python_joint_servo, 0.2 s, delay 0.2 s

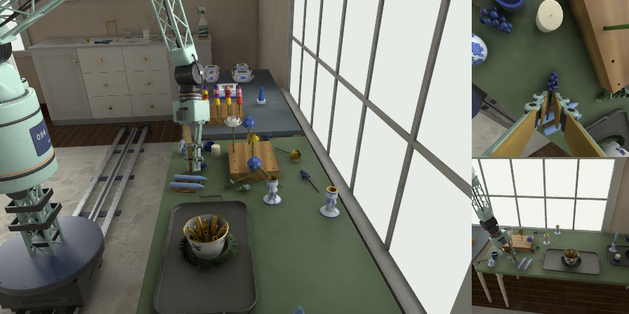R joints 1 56 111 -62 26 11, 737 -143 34, -1 -39 -92, 74 -63 26, 15. Torso joints 158. Base. Camera 849 -1296 689, 4 88 -48, 100 -6 -3
arm.servo_j([0.017, 0.972, 1.946, -1.079, 0.455, 0.192])
arm.gripper.move(0.015)
torso.move(0.158)
base.move(0.000, 0.000, 0.000)

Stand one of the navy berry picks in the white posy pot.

arm.servo_j([0.016, 0.973, 1.945, -1.078, 0.457, 0.190])
arm.gripper.move(0.000)
